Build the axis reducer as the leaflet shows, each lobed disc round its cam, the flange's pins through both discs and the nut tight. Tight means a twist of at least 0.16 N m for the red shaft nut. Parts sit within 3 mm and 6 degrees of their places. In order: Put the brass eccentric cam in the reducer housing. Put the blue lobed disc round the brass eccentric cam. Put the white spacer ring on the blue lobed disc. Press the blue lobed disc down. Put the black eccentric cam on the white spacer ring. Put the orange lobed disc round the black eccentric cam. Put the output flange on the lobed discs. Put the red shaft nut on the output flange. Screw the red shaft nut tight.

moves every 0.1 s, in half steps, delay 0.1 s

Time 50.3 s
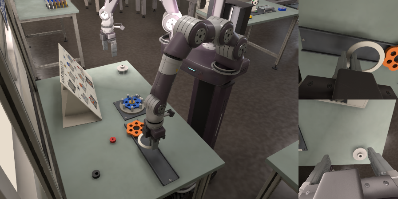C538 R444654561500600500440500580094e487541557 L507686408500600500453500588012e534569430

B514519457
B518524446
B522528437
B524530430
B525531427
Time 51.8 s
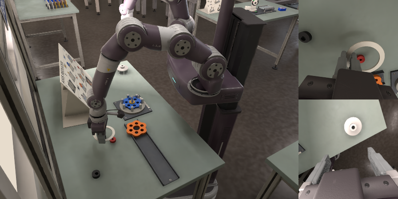C538 R470654581500600500485500599094e506541556 L453686416500600500500500600012e488569423

hold
hold
hold
hold
L502480500500496500500
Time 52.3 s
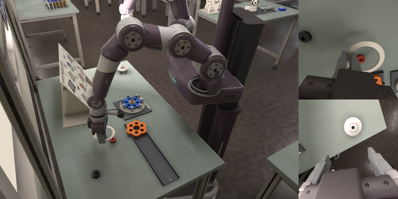C538 R470654580500600500485500599094e505541556 L452686416500600500500500600012e488569423

L505462503500490500500
L513448522500480500500
L525444547500472500500
L536460572500472500500
L547482588502476500500
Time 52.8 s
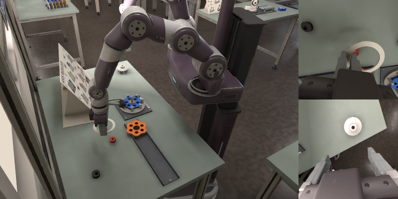C538 R470654580500600500485500599094e505541556 L456675423499600499484500599012e493558430

L550492594502480500500
L550494594502480500500
L550496594502482500500
L550496594502484498500
L550494594502484500500
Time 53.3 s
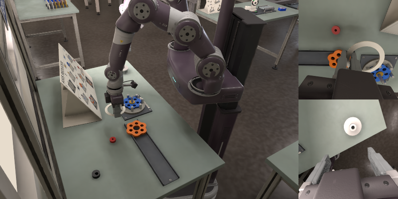C538 R470654581500600500485500599094e505541556 L468673449499600499465500594012e498552447

L550496596502484500500
L550498594504486499500
L549498592504488499500
L541502579502490500500
L533508564502492500500
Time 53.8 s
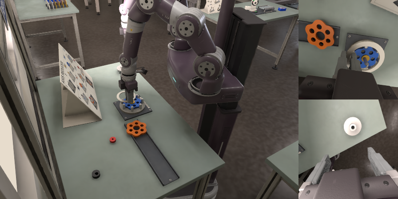C538 R470654581500600500485500599094e505541556 L481673474498600500453499588012e505551464

L524528543
L516546524502502500500
L507550509
L502542502
L502524500
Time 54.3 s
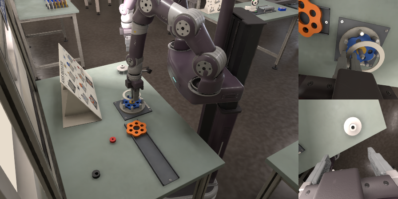C538 R470654581500600500485500599094e505541556 L485682483499600500452499588012e503560471

hold
hold
hold
L503508495500500498500
L505518493
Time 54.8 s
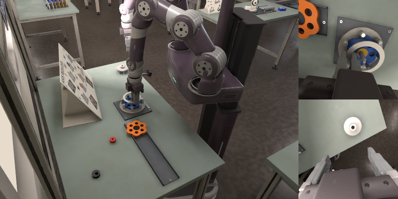C538 R470654581500600500485500599094e505541556 L485685483499600501452499588012e502561472

L505522493
L504522497
L504524497
L502522498
L502514498
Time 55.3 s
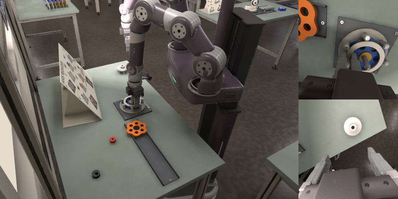C538 R470654581500600500485500599094e505541556 L485692482500600500452500588012e500567473

hold
hold
L502498500500500500510
L502494500500500500509
L502478498
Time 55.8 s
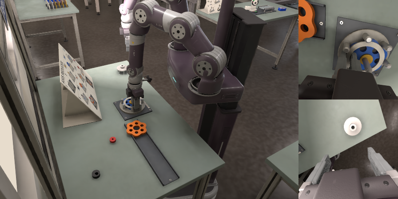C538 R470654581500600500485500599094e505541556 L485692482500600500452499588021e500567473

L501458494500502500500
L495448477500512500500
L485448452500524500500
L475470425500530500500
L467492406498534500500
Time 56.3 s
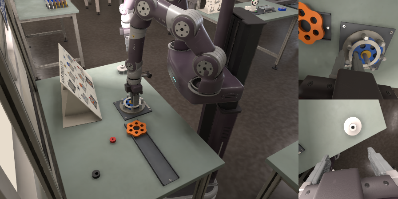C538 R470654581500600500485500599094e505541556 L483681475499600501463499593021e501557463

L465506398498534498500
L465510398500534498500
L465510396500536500500
L465510396498536502534
L465512396498536500500
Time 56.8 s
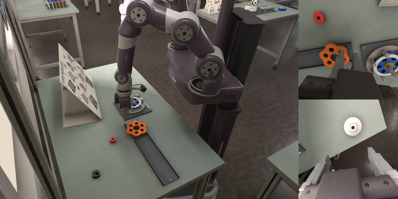C538 R470654581500600500485500599094e505541556 L472683445500600501498499600033e493560442

L465512398498538500500
L466510402498538502500
L469510405498538502500
L469510407498538500500
L469510409498538500500
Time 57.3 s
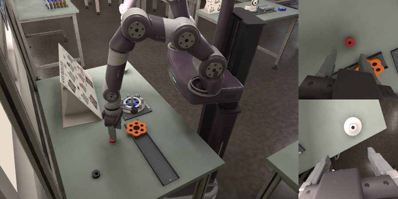C538 R470654581500600500485500599094e505541556 L464686422500600501530499596055e490566424

L470510413498538500500
L470510417498538502500
L472510419498538502500
L474508419498538500500
L475508421498538500500
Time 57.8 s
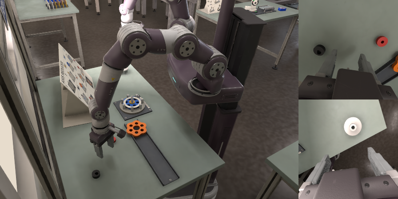C538 R470654580500600500485500599094e505541556 L455689397501600501564499577055e490573410

L474508427500536502500
L479508440500530502500
L486504458498528502500
L493502479498552502500
L497500494500582502500
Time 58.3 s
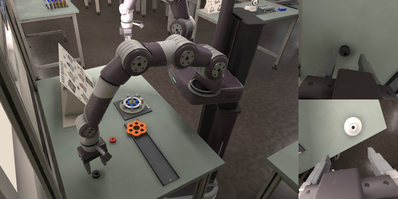C538 R470654580500600500485500599094e505541556 L450691383500600501587499549055e490580403

L500498500500598502500
L502498500500600502500
L502498500500600502500
L502498500500594502500
L502498500500558500500
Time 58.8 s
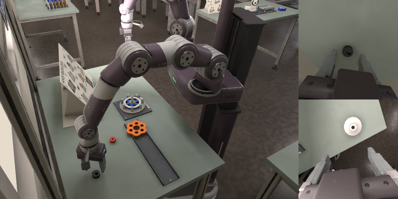C538 R470654580500600500485500599094e505541556 L450691383500600501595500468055e490580403

L502498500500520500500
hold
L502498500500500500500
hold
L502502500
L502520498
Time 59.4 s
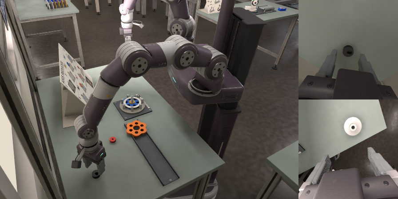C538 R470654580500600500485500599094e505541556 L450691383501600501588500452055e490581403

L501538494498500502500
L499542496
L502534500
L502518500
hold
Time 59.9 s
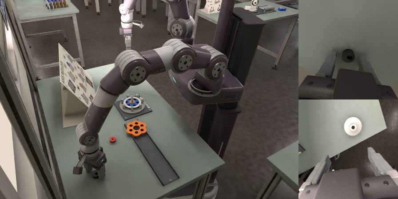C538 R470654580500600500485500599094e505541556 L450700383500600500587500452055e489588402

hold
L502498500500500500460
L502498500500500500460
L502498500500500500460
hold
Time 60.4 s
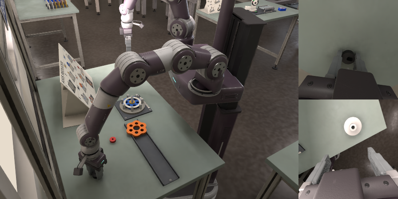C538 R470654580500600500485500599094e505541556 L450700383500600500588500452031e489588402

hold
hold
L502488500
L502476500
L502460502
L502450502
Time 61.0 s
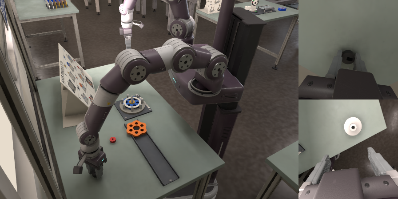C538 R470654580500600500485500599094e505541556 L450696383500600500588500452031e489584402

L502456500
L500470500
L502484500
hold
hold
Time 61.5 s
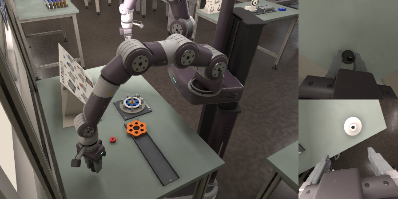C538 R470654580500600500485500599094e505541556 L450689383500600500588500452031e491579403

hold
B498497499
B492488496
B483476492
B475464489
L506490511 B470457486
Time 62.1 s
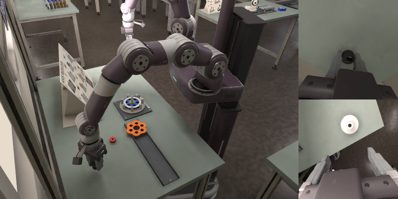C538 R475653588500600501487499599094e512541568 L452690391500600501587500450031e494578415

B468454485
B469456485
B473461487
B480471491
B488483495
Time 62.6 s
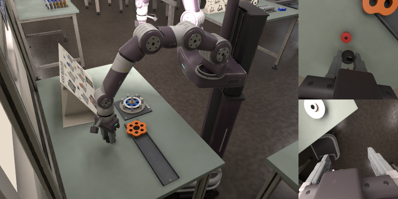C538 R493654620500600500492500600094e528541594 L460688424500600499584500446031e502579442

hold
hold
hold
hold
hold
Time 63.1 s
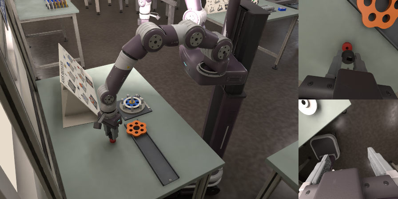C538 R495654621500600501492499600094e529541596 L461689426500600500584500445031e503579443

hold
hold
hold
R492510485503502506500 L502484498500494500500
R482524472508506511500 L502466502500488500500
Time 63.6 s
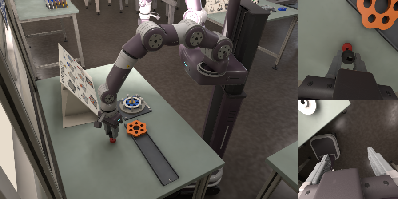C538 R495654622499600501493499600094e529541595 L461689426500600500584500446031e503578444

R467540454511508519500 L506450511500478500500
R455552438514510528461 L509448523500470500500
R450560428511512533500 L516460544500466500500
R447560427507512535500 L523478565502464498500
R445560425503512538500 L525488577502464500500
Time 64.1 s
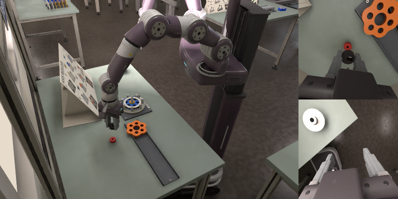C538 R484667607478597511503489599055e520549588 L463678433499600499595501468031e506567450

R442556419500512540500 L526494581500464500500
R446556421493510539500 L528496583500464500500
R452552428491510538500 L530496587502466498500
R464540443490506530500 L531496589502466500500
R476526461491504521500 L529496591502464500500
